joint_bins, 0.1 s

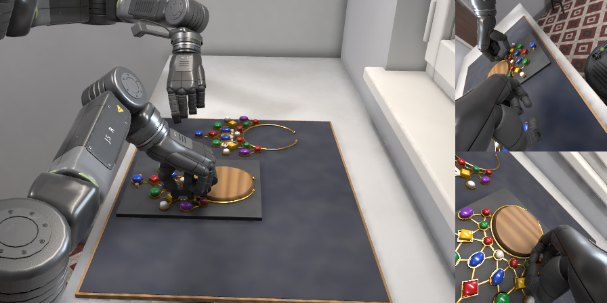R joints 78 26 -79 117 37 -91 75, 472 -15 22, 1 0 -100, 99 17 1, 0, tips 16 40 105, 20 50 106, 7 45 63, -10 44 56, -22 42 51. L joints 73 68 -64 110 110 -70 -52, 421 235 47, 0 0 -100, -4 100 0, 7, tips 17 -31 106, 18 -63 108, 6 -43 74, -10 -40 66, -21 -39 60. Torso joints 184. Base. Camera 556 -702 491, -3 88 -48, 100 4 1

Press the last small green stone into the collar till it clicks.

130 127 130 128 130 126 128 0 128 130 127 128 126 127 128 127 130 128 127 129 129 127 129 128 128 128 128 128 128 128 20 128 128 128 128 128 128 128 128 128 128 128 128 128 128 128 128 128 128 128
